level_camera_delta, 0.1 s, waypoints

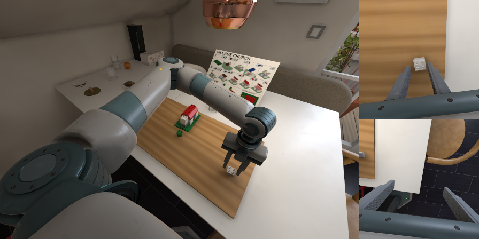R 470 241 11, 0 100 0, 78 0 -62, 128. L 210 518 263, -1 100 0, 84 1 -54, 44. Base. Head 38 43. Camera 572, 0 69 73, 100 0 0

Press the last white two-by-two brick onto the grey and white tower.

R500500500500500500500 L503513500500499500500 B499500500 E496500
